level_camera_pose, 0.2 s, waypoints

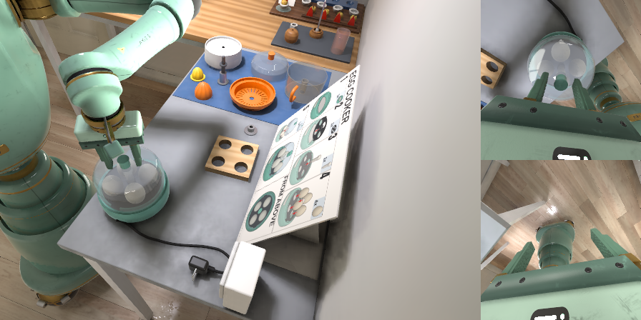R -495 561 181, 0 100 0, -75 0 -67, 110. L -214 516 393, 0 100 1, -98 0 -19, 48. Base. Camera 1517, 5 78 62, 100 -7 0
R376640295500600500425500433110 L447629348500600501402500481048 B500500500

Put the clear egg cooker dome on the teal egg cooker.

L447629348500600501402500481052
